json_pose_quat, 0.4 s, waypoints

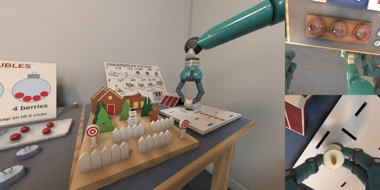R 408 -480 67, 1 0 -100, -83 -56 -1, 28, tips 0 -22 145, 12 23 146, -12 22 146. L 355 323 296, 0 0 -100, 0 -100 0, 126, tips 0 75 145, 12 -74 147, -12 -74 147. Base. Head -34 10. Camera 168 -52 168, 81 -55 -18, -56 -83 0
{"right": {"position": [0.408, -0.480, 0.067], "rotation": [0.002, -0.882, 0.472, -0.003], "gripper": 0.028, "thumb": [0.000, -0.022, 0.145], "index": [0.012, 0.023, 0.146], "middle": [-0.012, 0.022, 0.146]}, "left": {"position": [0.355, 0.323, 0.296], "rotation": [0.000, 1.000, 0.000, 0.000], "gripper": 0.126, "thumb": [0.000, 0.075, 0.145], "index": [0.012, -0.074, 0.147], "middle": [-0.012, -0.074, 0.147]}, "base": [0.000, 0.000, 0.000], "head": [-0.598, 0.177]}

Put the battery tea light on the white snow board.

{"right": {"position": [0.401, -0.483, 0.056], "rotation": [0.002, -0.878, 0.479, -0.003], "gripper": 0.013, "thumb": [0.000, 0.006, 0.131], "index": [0.012, 0.000, 0.138], "middle": [-0.012, 0.000, 0.137]}, "head": [-0.600, 0.179]}
